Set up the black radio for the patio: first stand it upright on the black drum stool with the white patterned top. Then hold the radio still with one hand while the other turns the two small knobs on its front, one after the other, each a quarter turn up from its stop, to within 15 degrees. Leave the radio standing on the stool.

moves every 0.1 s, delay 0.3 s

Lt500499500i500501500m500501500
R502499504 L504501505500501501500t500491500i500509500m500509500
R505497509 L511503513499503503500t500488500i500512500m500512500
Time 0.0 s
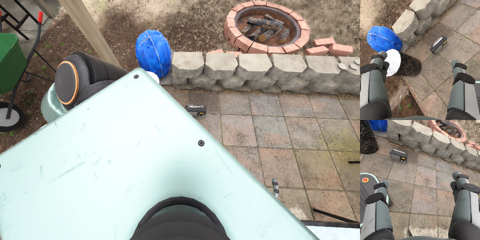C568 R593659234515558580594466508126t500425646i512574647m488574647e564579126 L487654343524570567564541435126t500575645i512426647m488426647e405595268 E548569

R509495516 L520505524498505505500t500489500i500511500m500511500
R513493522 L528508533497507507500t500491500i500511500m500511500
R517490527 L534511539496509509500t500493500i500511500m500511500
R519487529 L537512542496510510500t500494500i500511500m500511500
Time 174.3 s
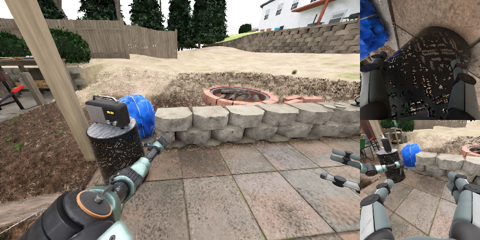C528 R610566311445521581583500556113t500435646i512564647m488565647e609610219 L440666427443574536519555418126t500575645i512426647m488426647e450612330 E540528

R500479499e499479500 L500478499e501479500
R500478499e500479501 L500477500e501479500
R500478499e500479501 L500477500e501479500
R500478499e500479501 L500478500e501479500
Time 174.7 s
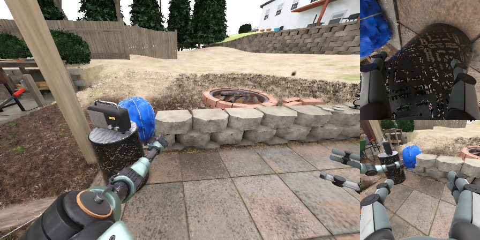C528 R610566311445521581583500556113t500435646i512564647m488565647e608610219 L440666427443574536519555419126t500575645i512426647m488426647e450612330 E540528

R500479499e499480500 L500479499e501479500
R500480499e499480500 L500479499e502479500
R500478500e499479501 L500477499e501479500
R500478499e499479501 L500478500e501479500
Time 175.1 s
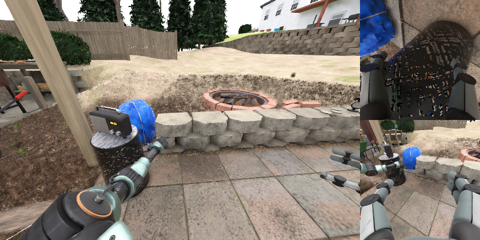C528 R610565310445521581583500556113t500435646i512564647m488565647e609610219 L440666427443574536519555419126t500575645i512426647m488426647e450612330 E540528

R500479499e499480500 L499479500e501479500
R500479499e499480500 L499478499e501479500
R500477499e499478501 L500476499e501478500
R499478499e499479501 L500477499e502479500
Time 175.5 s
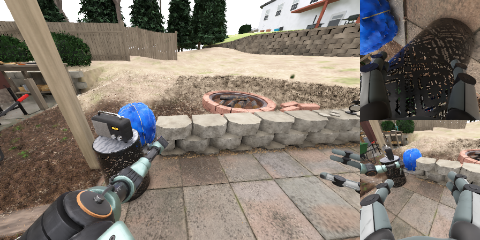C528 R610565311445521581583500556113t500435646i512564647m488565647e609610219 L440666427443574536519555419126t500575645i512426647m488426647e450612330 E540528

R500479499e499479501 L500478500e502479500
R500477499e500479501 L500477500e502479500
R500479499e500480501 L500479499e502480500
R500479499e499479501 L500479499e502479500
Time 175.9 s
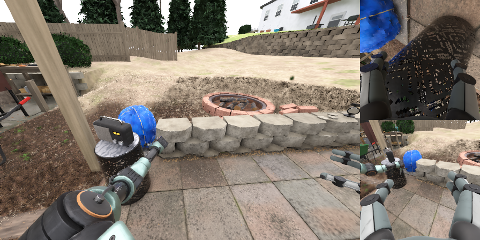C528 R610566310445521581583500556113t500435646i512564647m488565647e608610219 L440666426443574536519555419126t500575645i512426647m488426647e450612330 E540528

R500479499e499479501 L500478499e501479500
R500478499e500479501 L500477500e501479500
R499479499e499480501 L500478500e501479500
R499482499e498481499 L499482499e503479500
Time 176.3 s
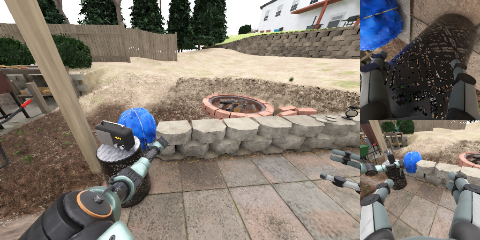C528 R610566310445521581583500556113t500435646i512564647m488565647e608610219 L440666426443574536519555418126t500575645i512426647m488426647e450612330 E540528

R500486499e498483498 L500485499e504480500
R500491499e498490499 L500491499e504488500
hold
L500498499
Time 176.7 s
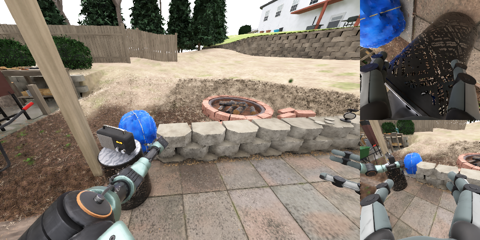C528 R609566310445521581583500556113t500435646i512564647m488565647e608611219 L440666427443574536519555419126t500575645i512426647m488426647e450612330 E540528

hold
hold
hold
L510497497501501502500
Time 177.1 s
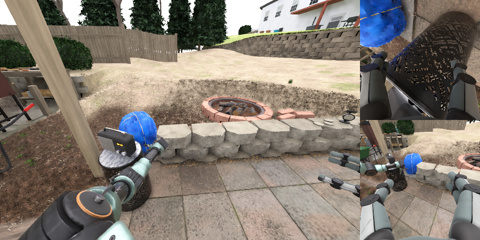C528 R610568311445521581583500556113t500435646i512564647m488565647e608611218 L440668426443574536519555419126t500575645i512426647m488426647e451613330 E540528

L520495493502502504500
L524493484504503508500
L519490476506504511500
L514490469507505512500
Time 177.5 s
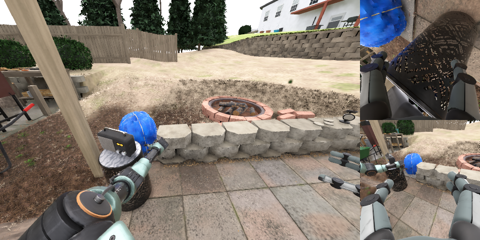C528 R610567311445521581583500556113t500435646i512564647m488565647e608611218 L441667426442573537518555419126t500575645i512426647m488426647e451613329 E540528

L509489464507506513500
L504488460507507514500
L499487458506508515500
L493487455505509515500
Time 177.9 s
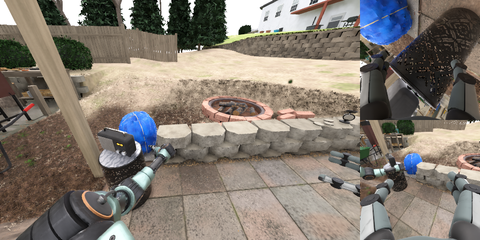C528 R610567311445521581583500556113t500435646i512564647m488565647e608611218 L449664418436562545506563422126t500575645i512426647m488426647e451622320 E540528

L488487453504509515500
L482486453503509514500
L478486454501509514500
L474486456499509513500
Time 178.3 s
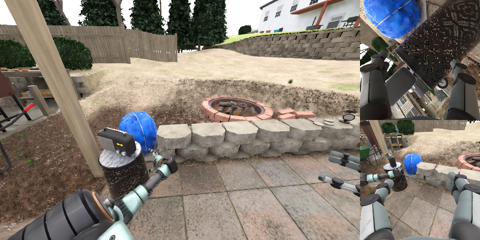C528 R610567311445521581583500556113t500435646i512564647m488565647e608611219 L449659400431544558484568429126t500575645i512426647m488426647e441630303 E540528

L472487457497508513500
L471485459496507514500
L470485460495507514500
L469484462495507513500
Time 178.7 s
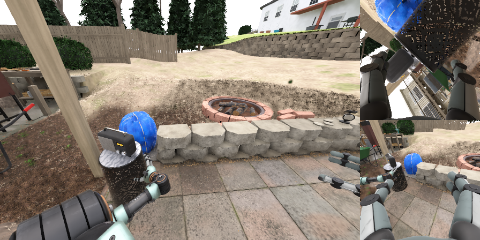C528 R610567311445521581583500556113t500435646i512564647m488565647e608611219 L441653382433529568461564434126t500575645i512426647m488426647e423628286 E540528

L470485463495507513500
L472485465496506513500
L476487470497505511500
L481489476498504509500
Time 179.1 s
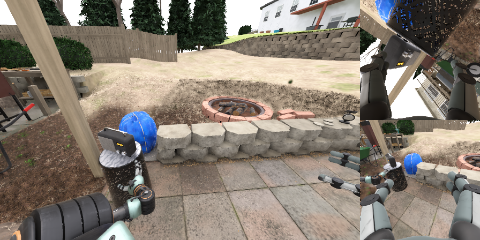C528 R610567311445521581583500556113t500435646i512564647m488565647e608611219 L429647365436522574443550435126t500575645i512426647m488426647e402614279 E540528

L486492483499503506500
L493495491500501503500
hold
hold
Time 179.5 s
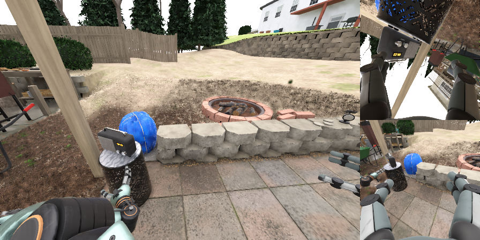C528 R610567311445521581583500556113t500435646i512564647m488565647e608611219 L419642353440515578430537439126t500575645i512426647m488426647e389594281 E540528

hold
hold
hold
hold
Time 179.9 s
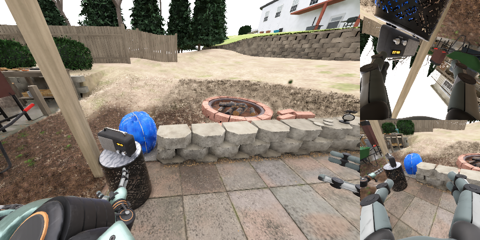C528 R610567311445521581583500556113t500435646i512564647m488565647e608611219 L417641350440514579428535440126t500575645i512426647m488426647e388591282 E540528

hold
hold
hold
hold
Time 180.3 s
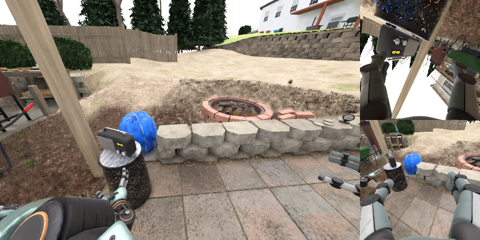C528 R610567311445521581583500556113t500435646i512564647m488565647e608611219 L417641350440514579428535440126t500575645i512426647m488426647e388591282 E540528

hold
hold
hold
hold
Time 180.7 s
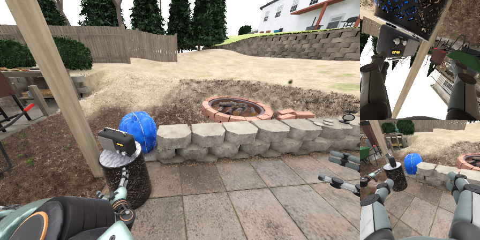C528 R610567311445521581583500556113t500435646i512564647m488565647e608611219 L417641350440514579428535440126t500575645i512426647m488426647e388591282 E540528

done
